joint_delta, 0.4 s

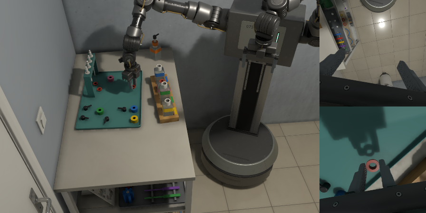R joints -35 113 -2 98 -50 14 34, 376 -628 50, 0 0 -100, -97 24 0, 27. L joints 158 -5 -137 94 -27 64 -162, 458 22 399, 0 0 -100, 0 100 0, 110. Torso joints 743. Base. Camera 1636 48 1289, -65 -27 -71, -35 94 -4

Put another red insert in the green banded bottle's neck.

R798535349720415489605473 L499499499499500501499500 B500500500
